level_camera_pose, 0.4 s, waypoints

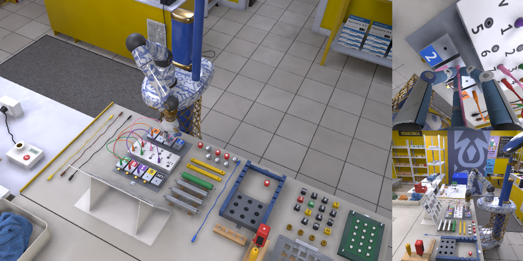R -82 1481 1344, -5 100 0, -100 -5 -5, 7, tips 0 -10 146, 10 6 146, -10 6 146. Base. Camera 2382, 3 72 69, 100 -4 0
R480870586495600500400495495007t500500500i500500500m500500500 B500500500

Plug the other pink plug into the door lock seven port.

R481865586494600500400494495009t500498500i501501500m499501500
